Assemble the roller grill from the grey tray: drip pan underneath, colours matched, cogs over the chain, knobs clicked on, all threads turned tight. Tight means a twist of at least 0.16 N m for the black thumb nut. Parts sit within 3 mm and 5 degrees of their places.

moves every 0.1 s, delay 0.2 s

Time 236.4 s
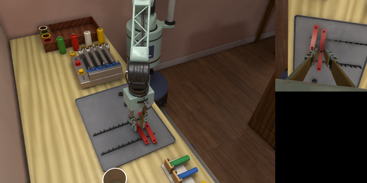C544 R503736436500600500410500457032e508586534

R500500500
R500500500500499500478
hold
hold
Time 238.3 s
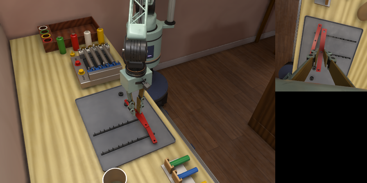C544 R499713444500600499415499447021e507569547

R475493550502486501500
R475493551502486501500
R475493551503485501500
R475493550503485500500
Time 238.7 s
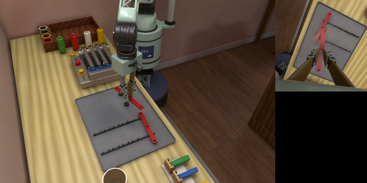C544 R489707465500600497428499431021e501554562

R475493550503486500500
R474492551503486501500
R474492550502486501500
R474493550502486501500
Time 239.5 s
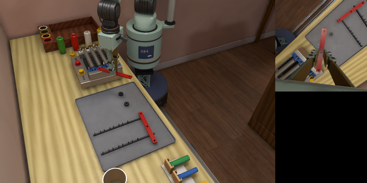C544 R468701508500600498463498407021e492535592

R475493550503485501500
R475493550502486501500
R474493550502486501500
R474492550502486501500
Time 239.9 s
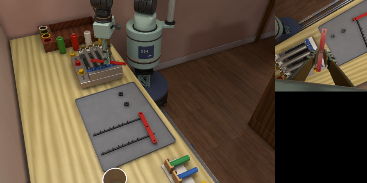C544 R457698529501600498484498401021e489528606

R474493550503486501500
R474493550503486501500
R474493550502486501500
R475493551502486501500
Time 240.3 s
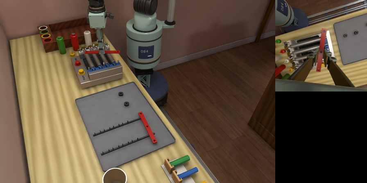C544 R447695550501600498505498400021e487523621

R474495551502486502500
R474498550503486502500
R477507544503488502500
R481517538503491501500
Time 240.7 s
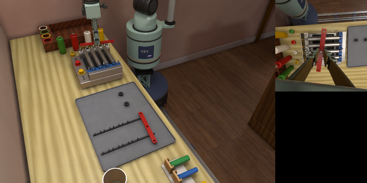C544 R436692572501600497526497403021e486520635

R487524525503495502500
R493525514503497502500
R497521505
R498514501
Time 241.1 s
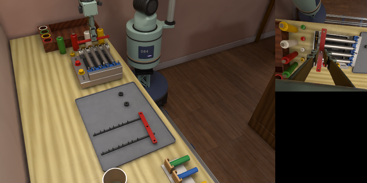C544 R428698588501600498539498408021e481520638

R499506500500500500500
hold
R500500500
hold
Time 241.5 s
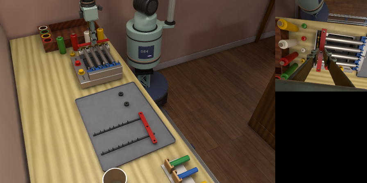C544 R428704589500600500540500408021e477522634

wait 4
R500501500
R499503500
R499504500
R500505500
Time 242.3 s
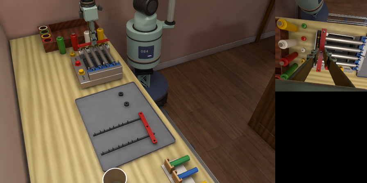C544 R428704589500600500540500408021e477522634

R501505500
R500505500
R500505500
R500505500
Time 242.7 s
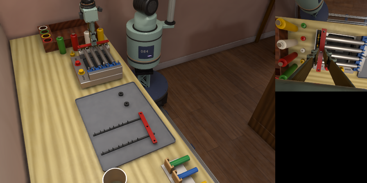C544 R427707589500600500540500408021e475523632

R500505500
R500505500
R500506500
R500504500
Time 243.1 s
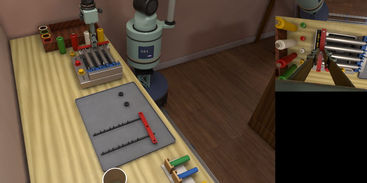C544 R427709589500600500540500408021e473524631

hold
hold
R500500500500500500510
R500500500500500500509
hold
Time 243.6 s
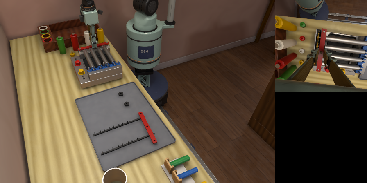C544 R427711589500600500540500408021e472524630

hold
R500499500
R501493500
R501485499
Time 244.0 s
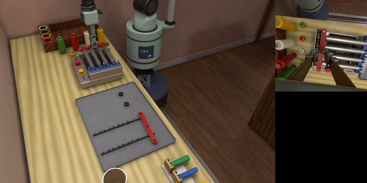C544 R427710589500600500540500408031e472524630

R503475495
R506468489500501500506
R514468476500505500500
R521475464500508499500
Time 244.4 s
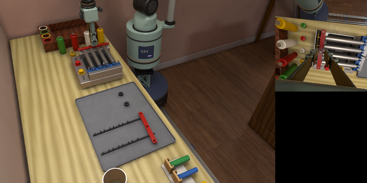C544 R428705588500600500540500408031e477522633

R526489456500511499500
R527499453500514499500
R528506451499515499500
R528508452498515498500
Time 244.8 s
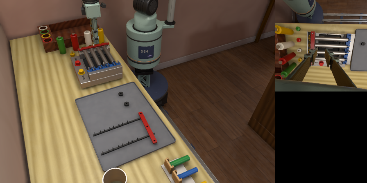C544 R436694575499600501530501405037e486520634

R529508452498515498500
R528508451498515498500
R529508451498515499500
R528508452498515499500
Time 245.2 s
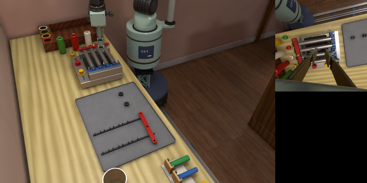C544 R447696555499600502508502400037e488523621

R529508451497515498500
R528509451497515498500
R528508452498515499500
R529508451498515499500
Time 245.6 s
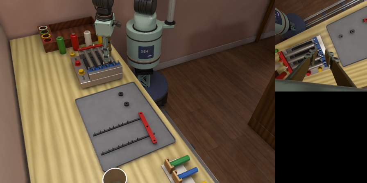C544 R459699534499600502486502401037e490528607

R529508451498515499500
R528509452497515499500
R528509452497515499500
R528508452498516498500
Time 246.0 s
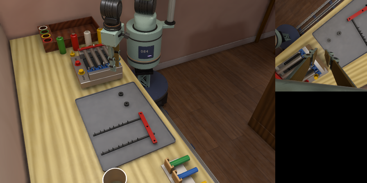C544 R471702514499600502464501407037e494534593

R529508451498516498500
R528509451498515499500
R528509452498515500500
R528509451498515499500
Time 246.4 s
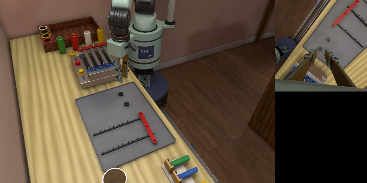C544 R483705494499600502444501417037e499542579

R528509451498515499500
R528509451498515499500
R528509452497515500500
R528509452497515500500
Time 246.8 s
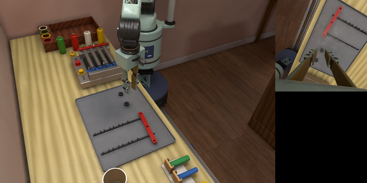C544 R494708473499600502427501432037e505552565

R528511452498515499500
R526515453498514499500
R523522459498513500500
R519527467497511500500
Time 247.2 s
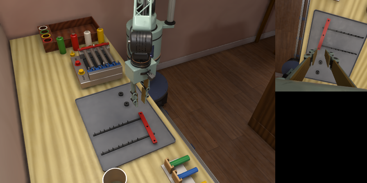C544 R506712453499600502414500450037e511564551

R512530478497507499500
R507527488497504499500
R503521494
R501514498
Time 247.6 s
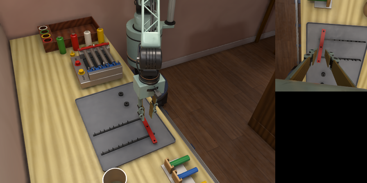C544 R514722439499600502407500464037e515578540

R499507500
hold
R500500500
hold
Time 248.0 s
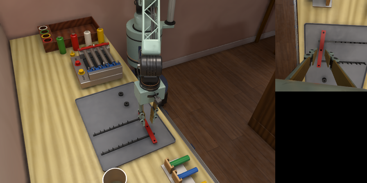C544 R515728438500600500406500465037e515581537

hold
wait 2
R500506500
R501512501
R501517501
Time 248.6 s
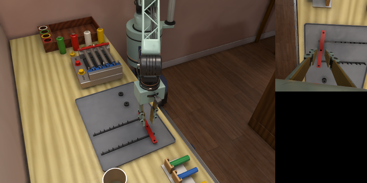C544 R515728438500600499406500465037e515580538

R500517500
R500515499
R500511500
R500505500
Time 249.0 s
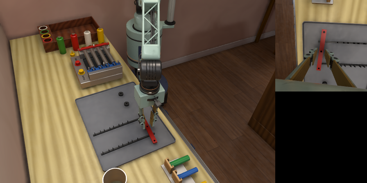C544 R515735438500600500406500465037e515583536

hold
R500500500
R500500500500500500474
hold
R500500500
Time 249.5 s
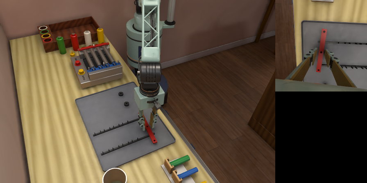C544 R515737438500600500406500465037e515585535

hold
hold
hold
hold
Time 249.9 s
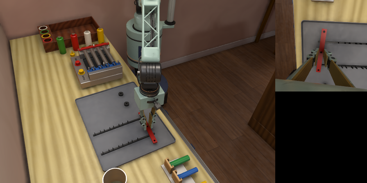C544 R515737438500600500406500465021e515585535

hold
R500493500
R499484501
R497472504500501500500
R495465509501502500500
R489460518501507500500
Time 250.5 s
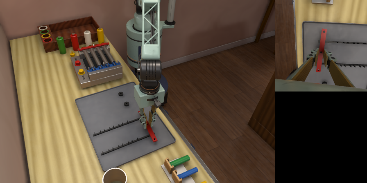C544 R515733438500600499406500465021e515583536

R483462526501513500500
R477469534501517500500
R474477539501518500500
R472483542502519500500
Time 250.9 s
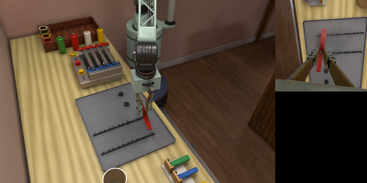C544 R509717447500600498402499478021e513571545

R472486543502519500500
R472488543502519500500
R472488543502519500500
R472488543503519500500
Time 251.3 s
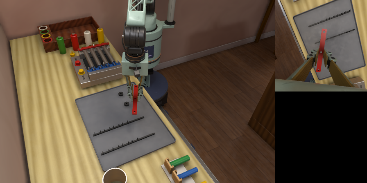C544 R498710465500600498400500506021e507557559

R471488543503519500500
R471488543503519501500
R471487543502518501500
R472488543502518501500
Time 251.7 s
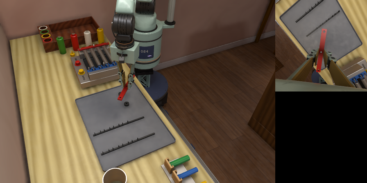C544 R486705483501600498406501534021e501546572

R471488543502519500500
R472488543502519500500
R471488543502519501500
R471488543502519501500
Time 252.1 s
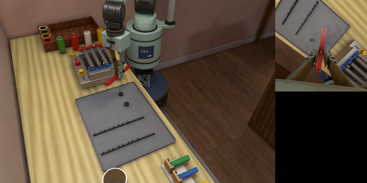C544 R474700501501600498419502558021e496537586

R471488543502519501500
R471490543503519500500
R472493542503519501500
R473503539502517501500
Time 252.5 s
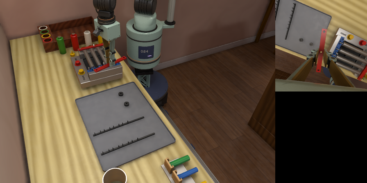C544 R462695520501600498438502579021e492530601

R477512534502514501500
R484522523502509501500
R492524512502504501500
R497520504
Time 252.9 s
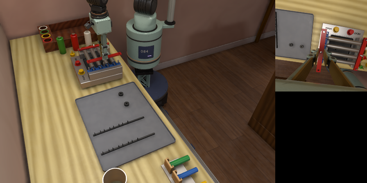C544 R452697535501600499458502591021e487527610

R498513502
R500506501
hold
R500500499
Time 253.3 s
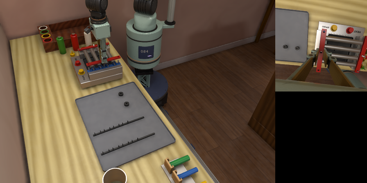C544 R450704538500600501460500592021e484530606

hold
hold
hold
hold
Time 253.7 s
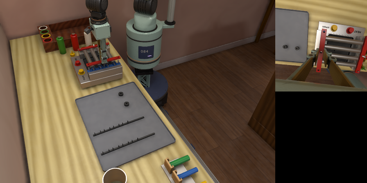C544 R450705537500600500460500592021e484530605

hold
R500501499500501501500
R499502499
R500504500
R500505501
R500505500
R500498500
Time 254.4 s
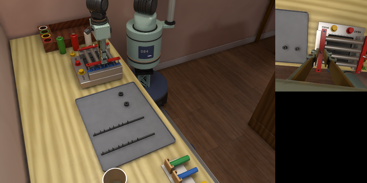C544 R450706537499600500461499592021e484530604

hold
hold
hold
R500500499
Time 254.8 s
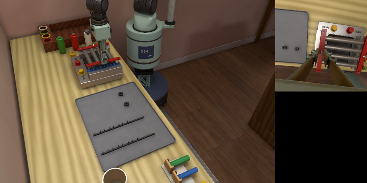C544 R450706537499600500461499592021e484530605

hold
R500499500499499500500
R500498500
R500499500
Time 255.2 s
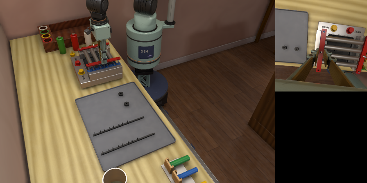C544 R450706537499600500461499592021e484530604

R500502500
R500504500
R500505500
R500505500
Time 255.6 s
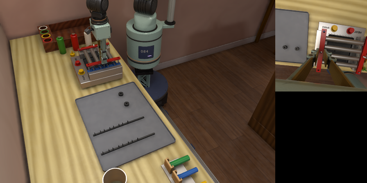C544 R450706537499600500460500592021e484530605

R500505500
R500505500
R500505500
R500505500
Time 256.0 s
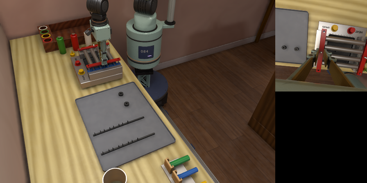C544 R450708537499600499460500592021e483531604

R500499500
R500497500
hold
hold
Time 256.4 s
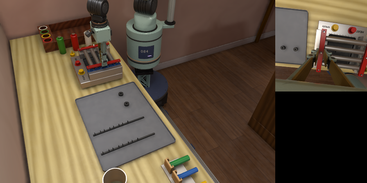C544 R450710537499600500460500592021e483531602

hold
hold
hold
R500499500
R500498501
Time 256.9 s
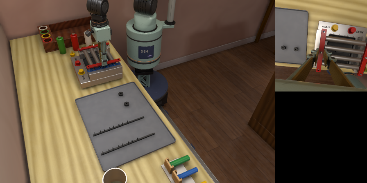C544 R450709537499600499460500592021e483531603

R500500501
R500503501
R500505500
R500505500
hold
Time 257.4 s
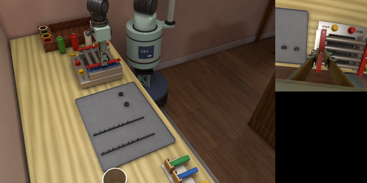C544 R450709538499600499460500592021e483531603

hold
hold
R500500499500500500510
R500501500500500500509
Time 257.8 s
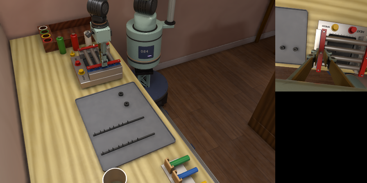C544 R450711538499600499460500592021e482532602

R500500500
hold
R500497500
R500492500
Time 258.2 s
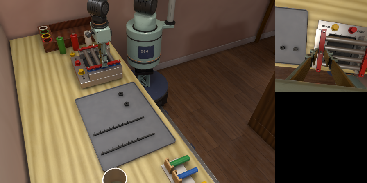C544 R450711538499600499460500592031e482532602

R501484498
R504474495
R510471488501498500513
R518476475501496500500
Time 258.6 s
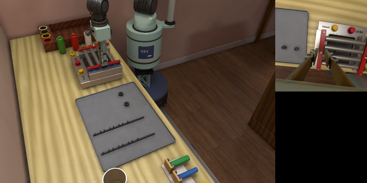C544 R450707537499600499460500592031e484530604

R525489465501495499500
R529504460501494499500
R529515459500493499500
R529521459499493499500
